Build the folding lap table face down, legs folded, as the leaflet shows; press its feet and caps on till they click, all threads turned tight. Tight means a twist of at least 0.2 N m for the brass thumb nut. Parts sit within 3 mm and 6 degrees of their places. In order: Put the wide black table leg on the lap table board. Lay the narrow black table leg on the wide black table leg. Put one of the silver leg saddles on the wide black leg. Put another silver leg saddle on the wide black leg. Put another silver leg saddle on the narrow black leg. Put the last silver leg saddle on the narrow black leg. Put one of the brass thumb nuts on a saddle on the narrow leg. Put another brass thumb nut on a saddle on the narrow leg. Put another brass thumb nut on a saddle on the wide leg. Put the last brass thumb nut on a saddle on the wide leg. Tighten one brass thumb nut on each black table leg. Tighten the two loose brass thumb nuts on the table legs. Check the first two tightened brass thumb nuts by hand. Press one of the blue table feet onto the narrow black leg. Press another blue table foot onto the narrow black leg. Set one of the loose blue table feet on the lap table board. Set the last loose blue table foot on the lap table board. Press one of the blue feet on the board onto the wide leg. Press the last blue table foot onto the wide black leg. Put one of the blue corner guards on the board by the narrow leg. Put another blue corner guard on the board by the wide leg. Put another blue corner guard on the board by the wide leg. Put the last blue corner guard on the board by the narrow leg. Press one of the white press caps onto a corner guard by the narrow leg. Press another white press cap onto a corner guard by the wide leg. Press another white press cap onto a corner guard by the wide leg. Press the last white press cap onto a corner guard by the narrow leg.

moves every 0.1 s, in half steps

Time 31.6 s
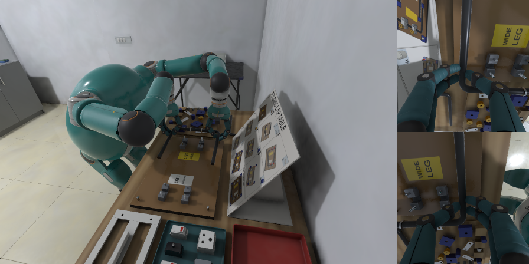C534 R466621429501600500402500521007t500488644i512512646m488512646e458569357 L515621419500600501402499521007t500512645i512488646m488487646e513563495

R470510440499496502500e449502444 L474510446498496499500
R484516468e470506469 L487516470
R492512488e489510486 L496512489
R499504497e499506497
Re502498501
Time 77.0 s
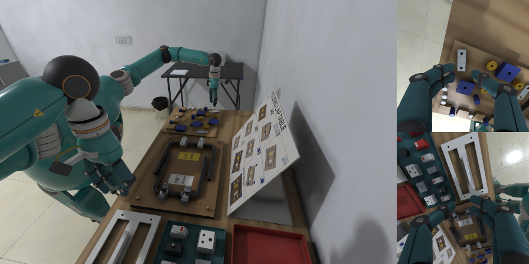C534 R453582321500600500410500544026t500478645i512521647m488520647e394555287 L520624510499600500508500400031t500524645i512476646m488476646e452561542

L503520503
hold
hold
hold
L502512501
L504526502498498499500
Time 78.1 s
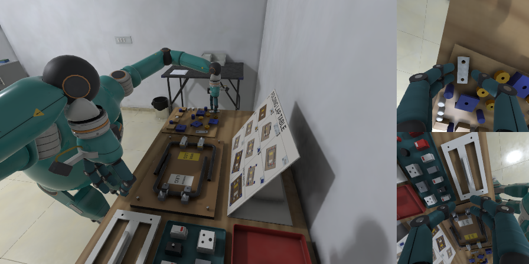C534 R453582321500600500410500544026t500478645i512521647m488520647e394555287 L520635510500600500509500400031t500524645i512476646m488476646e453564542

L500504500
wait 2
Lt500496500i500504500m500505500
hold
Li500504500
Lt500496500i500504500m500505500
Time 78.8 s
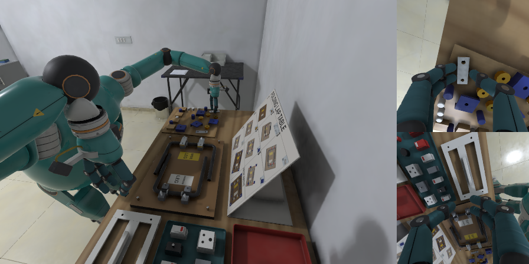C534 R453582321500600500410500544026t500478645i512521647m488520647e394555287 L520635510500600500509500400023t500521645i512480646m488481646e453564542

Li500504500m500505500
Lt500496500i500504500
Lt500496500i500504500m500505500
Li500504500m500505500
Lt500496500i500504500m500505500
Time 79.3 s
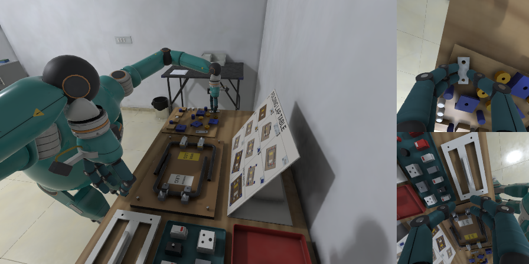C534 R453582321500600500410500544026t500478645i512521647m488520647e394555287 L520635510500600500509500400012t500515645i512486646m488487647e453564542

Lt500496500i500505500m500499500
Li500505500
Lt500496501i500505500m500498500
Lt500496501i500505500
Lt500501500i500506500
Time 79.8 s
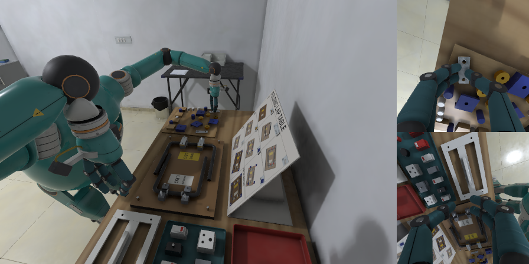C534 R453582320500600500410500544026t500478645i512521647m488520647e394555287 L520634510501600500509500400007t500511646i512489647m488486647e453564542

Lt500497498i500503498m500502499
Lt500492496i500506497m500506498
Lt500487494i500509495m500510496
Lt500486494
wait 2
L500480500
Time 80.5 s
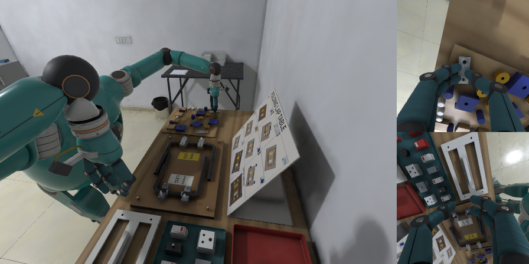C534 R453582320500600500410500544026t500478645i512521647m488520647e394555287 L520635510501600500509500400005t500511645i512490647m488489646e453564542

L498456499
L497434492500498500500
L492428479500494500500
L483440450500488500500
L473460424499482502500
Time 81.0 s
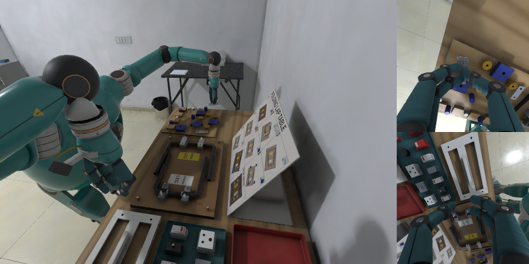C534 R453582321500600500410500544026t500478645i512521647m488520647e394555287 L518619505501600500513500401000t500508644i512486648m488496643e452561541

L466480405501478503500e520486481
L463494397502476501500
L462500395500474500500
L462500395498474499500
L463500393498474499500
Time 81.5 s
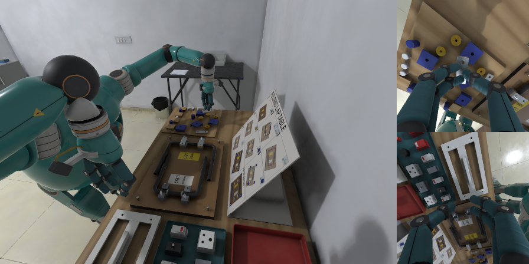C534 R453582321500600500410500544026t500478645i512521647m488520647e394555287 L508617478501600500535500406000t500508644i512486648m488496643e459559535

L463500393499474502500
L463500393499474502500e545490446
L460500394500474500500
L460500394500474500500
L460500394500472500500
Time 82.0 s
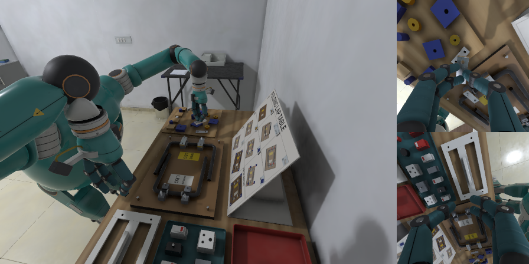C534 R453582321500600500410500544026t500478645i512521647m488520647e394555287 L497617450500600501556500417000t500508644i512486648m488496643e471557520

L462500395498472499500
L461500392498474499500e536490417
L460500394499474502500e531486409
L460498394499474502500
L461498392498474499500
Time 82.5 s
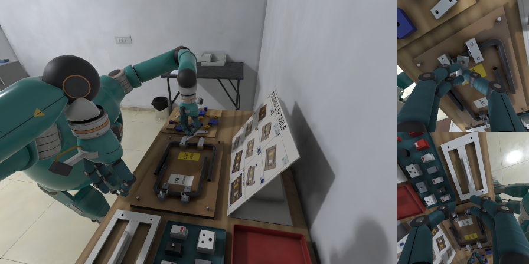C534 R453582320500600500410500544026t500478645i512521647m488520647e394555287 L486617421500600501575501434000t500508644i512486648m488496643e481555496

L462500395498474499500
L462500395500474500500
L460500394500474500500
L460500394498474499500
L460500396498474499500e483492398
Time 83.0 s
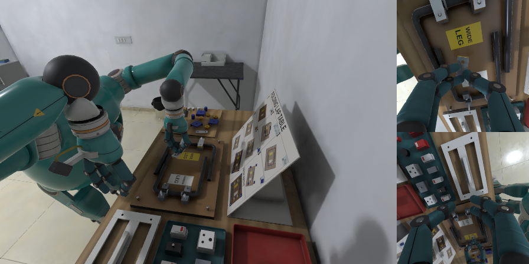C534 R453582320500600500410500544026t500478645i512521647m488520647e394555287 L476617393500600501589500454000t500508644i512486648m488496643e482554467

L460500396498474499500e475492396
L460500396498476499500e468496397
L462504399499476502500
L467506408500478500500
L475514434498484499500
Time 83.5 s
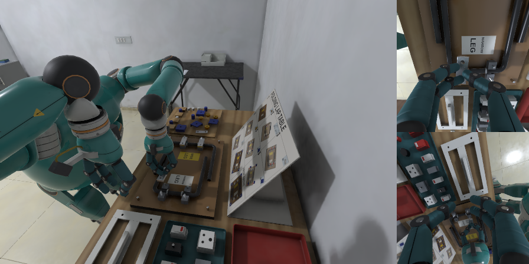C534 R453582320500600500410500544026t500478645i512521647m488520647e394555287 L466618366500600501597501475000t500508644i512486648m488496643e472554440

L485520465498490499500
L495516487
hold
hold
hold
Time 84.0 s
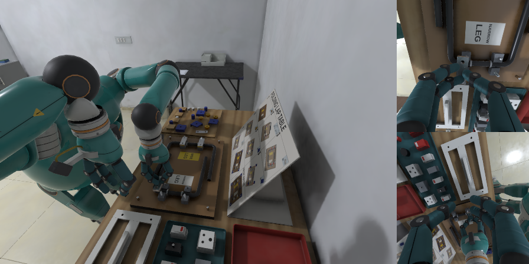C534 R453582321500600500410500544026t500478645i512521647m488520647e394555287 L463621361500600500598500480000t500508644i512486648m488496643e470556435

L508506502500498500500
L514514502500494500500
L513518501
L506514501
L503508499
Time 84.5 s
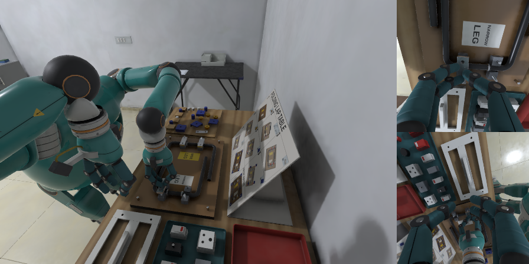C534 R453582320500600500410500544026t500478645i512521647m488520647e394555287 L466624361500600500598500482000t500508644i512486648m488496643e471558435

hold
hold
hold
L500508500
L500518500
L500522500
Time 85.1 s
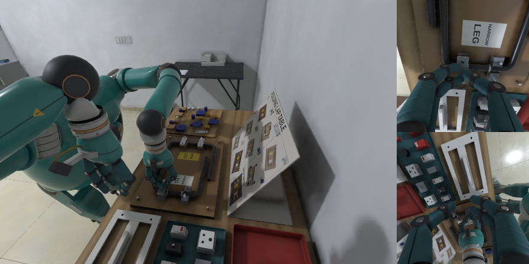C534 R453582321500600500410500544026t500478645i512521647m488520647e394555287 L466626361500600500598500482000t500507644i512486648m488496643e471559435

L502520501
L500512500
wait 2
L500502500t500493496i500513495m500499501
L500500500t500501499i500505497m500493502
Lt500511501i500497499m500486504
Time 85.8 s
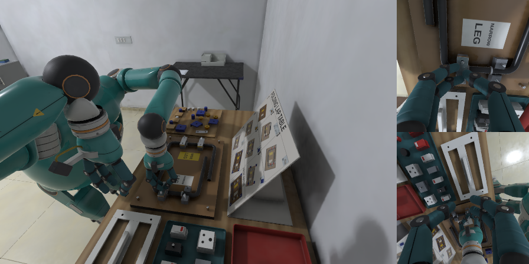C534 R453582321500600500410500544026t500478645i512521647m488520647e394555287 L466628361500600500598500482000t500508644i512486648m488495643e471560435

Lt500514502i500493499m500485503
Li500492500
L500498500i500495500m500494501
L500494500t500503500i500497500m500496500
L501476503500498500500t500504500i500497500m500496500
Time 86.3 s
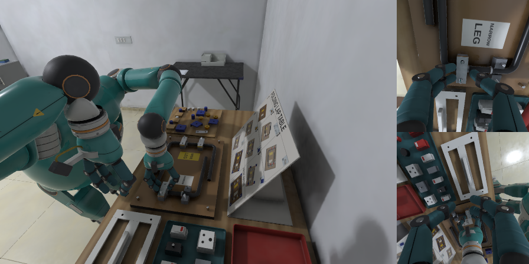C534 R453582321500600500410500544026t500478645i512521647m488520647e394555287 L466628361500600500598500482025t500522646i512479647m488480647e471560435

L504458511500494500500
L513450534500484500500
L520454562500470500500
L530472584500458500500
L535492597500452500500
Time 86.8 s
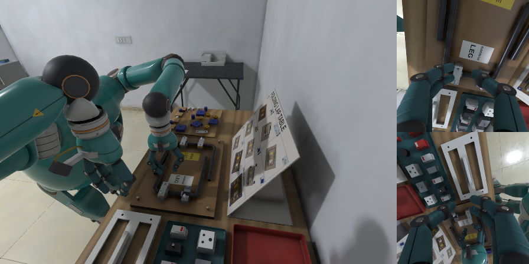C534 R453582320500600500410500544026t500478645i512521647m488520647e394555287 L470617373500600500600500503031t500525646i512477647m488477646e476552448

L537500603500448500500
L537500603502448501500
L537500603502448501500
L536502604500448500500e503482600
L537500603500450500500
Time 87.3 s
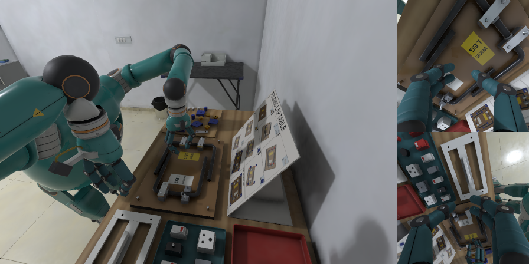C534 R453582320500600500410500544026t500478645i512521647m488520647e394555287 L480617401501600500587500550031t500525646i512477647m488477646e480548475

L537498603502450501500
L536500604502448501500
L536502604502448501500
L537500603502450501500
L537500603500450500500
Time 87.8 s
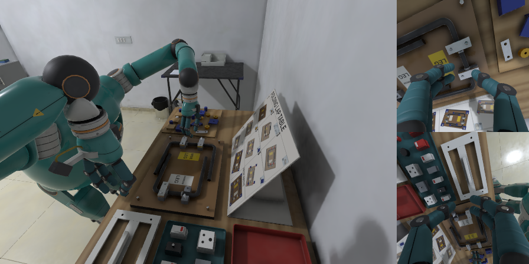C534 R453582321500600500410500544026t500478645i512521647m488520647e394555287 L490617429500600500554500584031t500525646i512477647m488477646e476547502

L537500603500450500500
L535504602502450501500e463502576
L530518588502456501500e468504560
L525532571501464498500
L516538542501478498500
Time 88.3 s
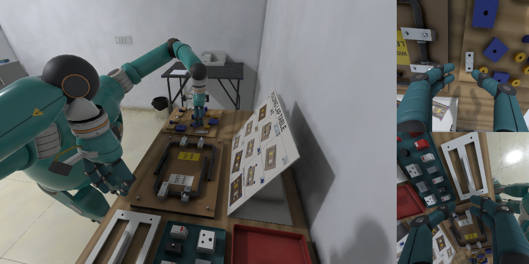C534 R453582321500600500410500544026t500478645i512521647m488520647e394555287 L499621453500600500514500599031t500525646i512477647m488477646e468550520

L507536519
L502522505
L500506500500500500500
hold
hold
Re508512502 L500512500e502514501
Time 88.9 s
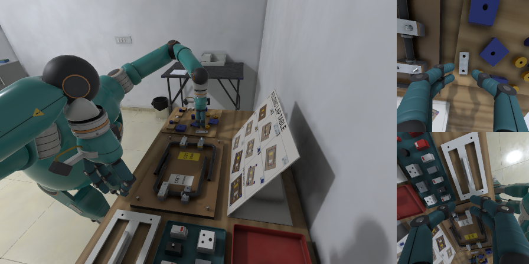C534 R453582321500600500410500544026t500478645i512521647m488520647e394555287 L500625455500600500511500599031t500525646i512477647m488477646e468552522

L499526502
L498534504
L499530502
L497532501
L500524500
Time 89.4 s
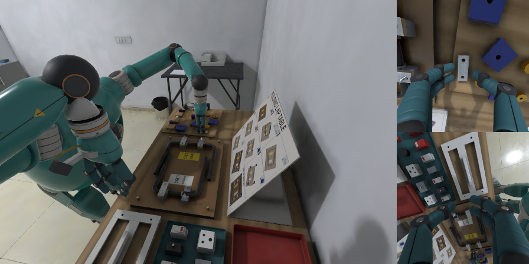C534 R453582321500600500410500544026t500478645i512521647m488520647e395556287 L499633456500600500511500599031t500525646i512477647m488477646e469556522

L500514500
L500506500
hold
hold
Lt500495500i500505500m500504500
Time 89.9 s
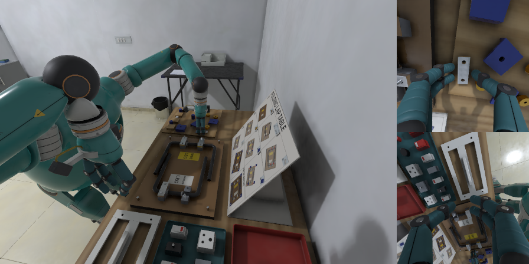C534 R453582321500600500410500544026t500478645i512521647m488520647e395556287 L499635456500600500511500599031t500525646i512477647m488477646e469557522

Lt500494500i500506500m500505500
Lt500494500
Lt500494500i500506500m500505500
Lt500494500i500506500m500505500
Lt500494500i500506500m500505500
